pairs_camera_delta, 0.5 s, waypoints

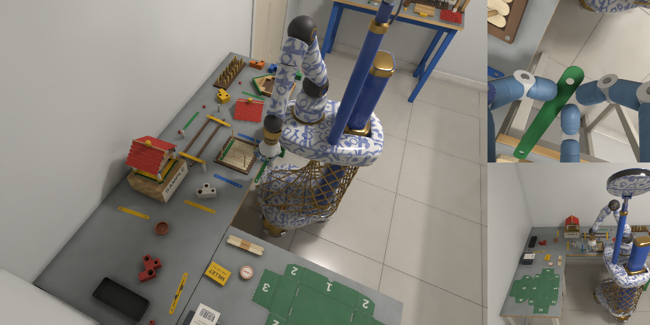R 106 1 1339, -2 60 80, 90 35 -24, 17, tips 0 -20 133, 13 8 131, -12 8 131. Base. Camera 1183, 3 -60 -80

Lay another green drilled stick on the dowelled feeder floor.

position x=+0 y=+0 z=+0 grip=-15 thumb thumb_x=+0 thumb_y=+4 thumb_z=-3 index index_x=+0 index_y=-3 index_z=-1 middle middle_x=+1 middle_y=-2 middle_z=-1 | base forward=+42 left=-103 turn_left=+0.0
